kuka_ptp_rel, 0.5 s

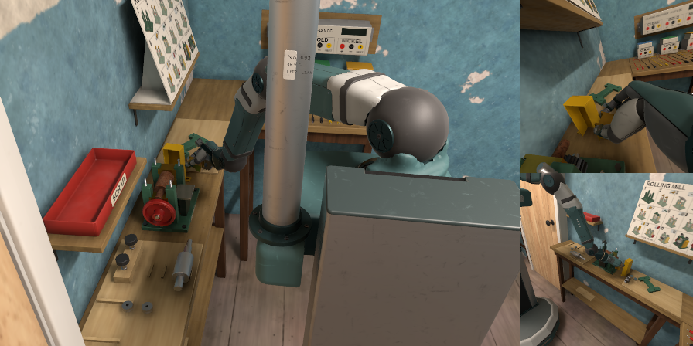R joints -39 93 62 -37 66, 607 484 100, 12 80 -59, 99 -14 1, 13, tips 13 27 124, 15 66 125, 7 45 63. Torso joints 935. Base. Camera -538 160 890, 81 7 -58, 11 -99 2

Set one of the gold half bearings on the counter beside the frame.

PTP_REL {A1 0.86, A2 8.13, A3 -11.65, A4 3.93, A5 0.05}
GRIP(0.0)
SET_thumb({thumb_x 1.6, thumb_y 0.3, thumb_z 0.7})
